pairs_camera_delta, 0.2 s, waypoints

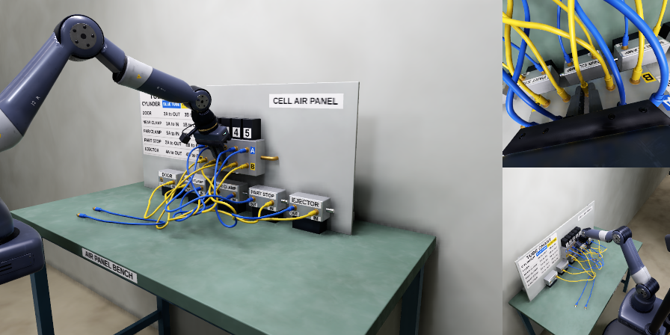R -96 -22 1188, 28 79 54, -80 -12 59, 11. Base. Camera 390, -1 -98 -20

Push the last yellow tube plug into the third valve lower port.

position x=+0 y=+0 z=-1 rotation rx=+0.7 ry=+0.0 rz=-0.7 grip=-11 | base forward=+0 left=+0 turn_left=+0.0
